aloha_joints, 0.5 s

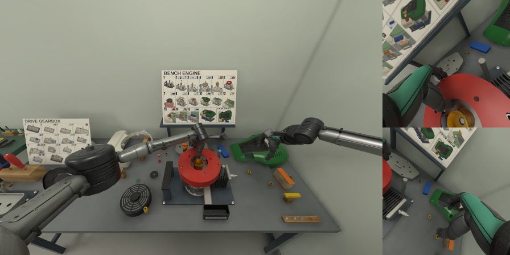R joints 98 76 -111 109 60 -47 47, 497 -331 273, -1 0 -100, 100 0 -1, 59, tips 15 10 125, 24 84 126, 6 84 126, -10 40 66, -21 39 59. L joints 68 8 -84 66 37 -71 65, 566 -37 188, -8 5 -100, -100 -1 8, 51, tips 15 -14 124, 24 -80 125, 6 -80 125, -10 -43 56, -22 -42 51. Torso joints 386. Base. Head 0 35. Camera 96 0 700, 80 0 -59, 0 -100 0
[1.184, 0.133, -1.462, 1.160, 0.649, -1.236, 1.143, 0.53, 0.015, -0.014, 0.124, 0.024, -0.080, 0.125, 0.006, -0.080, 0.125, -0.010, -0.043, 0.056, -0.022, -0.042, 0.051, 1.707, 1.324, -1.944, 1.910, 1.045, -0.819, 0.820, 0.61, 0.015, 0.010, 0.125, 0.024, 0.084, 0.126, 0.006, 0.084, 0.126, -0.010, 0.040, 0.066, -0.021, 0.039, 0.059, 0.386, 0.000, 0.000, 0.000, 0.001, 0.620]

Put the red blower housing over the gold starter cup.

[1.174, 0.123, -1.463, 1.138, 0.648, -1.223, 1.137, 0.31, 0.016, -0.032, 0.122, 0.024, -0.069, 0.124, 0.006, -0.070, 0.123, -0.010, -0.042, 0.056, -0.021, -0.042, 0.051, 1.707, 1.325, -1.944, 1.909, 1.046, -0.818, 0.820, 0.62, 0.015, 0.010, 0.125, 0.024, 0.084, 0.126, 0.006, 0.084, 0.126, -0.010, 0.040, 0.066, -0.021, 0.040, 0.059, 0.386, 0.000, 0.000, 0.000, 0.002, 0.619]
